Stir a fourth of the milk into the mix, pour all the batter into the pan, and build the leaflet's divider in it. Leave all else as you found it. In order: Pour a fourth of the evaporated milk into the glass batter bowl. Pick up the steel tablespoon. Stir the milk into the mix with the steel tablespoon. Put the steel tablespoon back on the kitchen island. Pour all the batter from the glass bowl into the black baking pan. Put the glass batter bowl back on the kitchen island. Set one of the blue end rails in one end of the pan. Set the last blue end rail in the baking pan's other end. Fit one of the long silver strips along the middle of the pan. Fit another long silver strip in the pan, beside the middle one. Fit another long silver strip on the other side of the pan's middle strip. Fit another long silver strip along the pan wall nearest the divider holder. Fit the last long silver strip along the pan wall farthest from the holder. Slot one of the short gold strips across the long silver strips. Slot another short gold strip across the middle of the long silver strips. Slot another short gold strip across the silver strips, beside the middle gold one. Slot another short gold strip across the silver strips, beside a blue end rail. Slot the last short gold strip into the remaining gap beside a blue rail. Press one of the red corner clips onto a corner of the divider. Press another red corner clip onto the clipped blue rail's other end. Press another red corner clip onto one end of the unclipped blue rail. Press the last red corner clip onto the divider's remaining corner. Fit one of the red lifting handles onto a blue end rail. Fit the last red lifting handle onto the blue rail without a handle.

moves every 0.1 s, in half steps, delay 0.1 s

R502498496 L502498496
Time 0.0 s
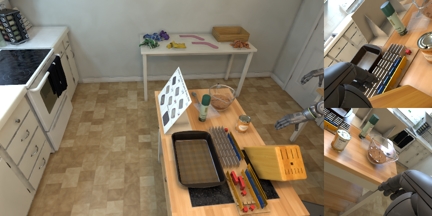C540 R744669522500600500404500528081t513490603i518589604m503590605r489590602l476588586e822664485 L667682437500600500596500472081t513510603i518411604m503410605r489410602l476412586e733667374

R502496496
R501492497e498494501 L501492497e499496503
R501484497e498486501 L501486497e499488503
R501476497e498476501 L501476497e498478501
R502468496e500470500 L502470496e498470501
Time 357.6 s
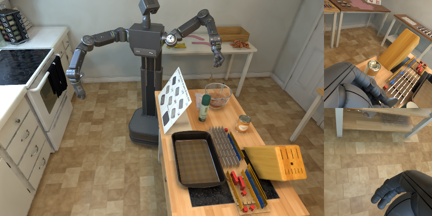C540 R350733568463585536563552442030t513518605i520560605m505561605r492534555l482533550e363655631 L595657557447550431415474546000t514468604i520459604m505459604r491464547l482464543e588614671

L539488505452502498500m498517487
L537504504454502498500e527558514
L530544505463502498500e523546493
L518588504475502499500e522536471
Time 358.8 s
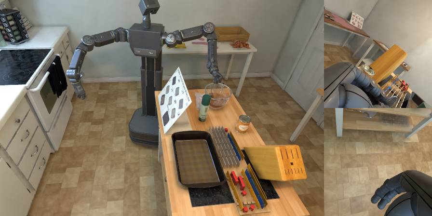C540 R351733568463585536563552442030t513518605i520560605m505561605r492534555l482533550e363655631 L600692558446520418416496554000t514467604i519458605m505459603r491464547l482464543e599636662

L497506448
L519498443t507464477m498515490
L547498451
L567498468
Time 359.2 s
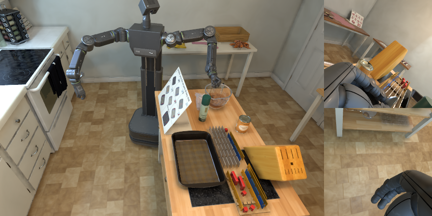C540 R350733568463585536563552442030t513518605i520560605m505561605r492534555l482533550e363655631 L598696551446520418416496555000t515467604i519458605m505460603r491464547l482464543e600641656

L580498496
L584496524t504464477i494522487m499512492
L568496557
L545496582t502464477i494523486m499509493
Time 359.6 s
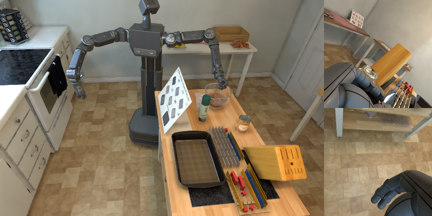C540 R351733568463585536563552442030t513518605i520560605m505561605r492534555l482533550e363655631 L610696548446520419416496555000t517467604i519457605m505462602r491464547l482464543e601643654

L512496595
L480496596t501465477m499508494
L448498581
L423498560
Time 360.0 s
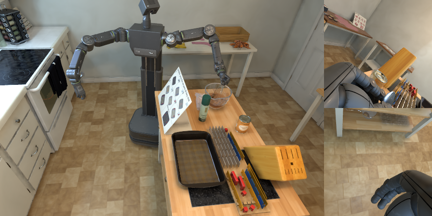C540 R350733568463585536563552442030t513518605i520560605m505561605r492534555l482533550e363655631 L615695562446520418416496554000t518467604i520457605m505461603r491464547l482464543e599637661

L407498529t500466478m498512492
L401498500
L411498466
L427500439i494521487m498515490
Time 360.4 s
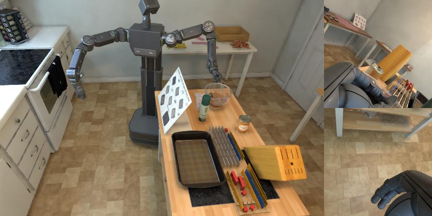C540 R350733568463585536563552442030t513518605i520560605m505561605r492534555l482533550e363655631 L601695568447520418416496554000t515467604i519458605m506458604r491464547l482464543e598633666

L455500418
L483500410
L519498413
L550496423m499514492
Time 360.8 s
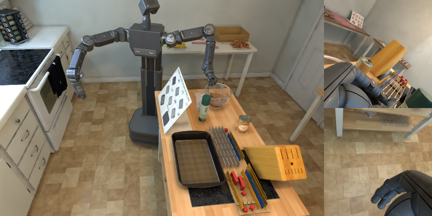C540 R350733568463585536563552442030t513518605i520560605m505561605r492534555l482533550e363655631 L592696556446521418416496554000t514467604i519459605m505458603r491464547l482464543e600638659

L575496448
L590496473m499511493
L595498510
L589498539t501465477m499509494
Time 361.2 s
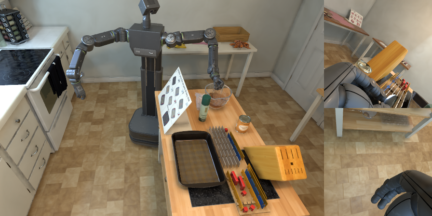C540 R350733568463585536563552442030t513518605i520560605m505561605r492534555l482533550e363655631 L602695545445520419417496555000t516467604i519457605m505461602r491464547l482464543e601644653

L571498568
L546498585t499465477i493523486m499508495
L512498595e493466552
L480498596
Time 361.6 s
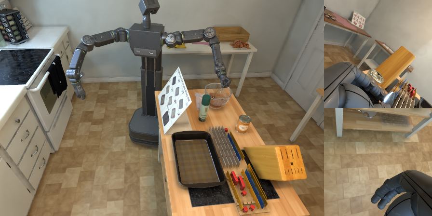C540 R351733568463585536563552442030t513518605i520560605m505561605r492534555l482533550e363655631 L615695554446520418416495554000t516467603i520457605m505461603r491464547l482464543e600641657

L447498582
L424498561
L407498529t499466479i493522487m498513492
L402498498
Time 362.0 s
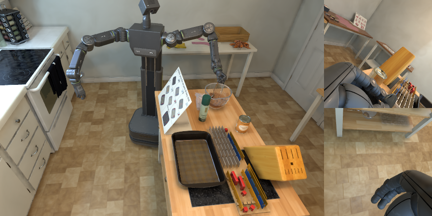C540 R350733568463585536563552442030t513518605i520560605m505561605r492534555l482533550e363655631 L609695568447520418416496554000t514466603i520458605m505458604r491464547l482464543e599635666

L411498466m498515490
L427498439
L456500419
L484500408
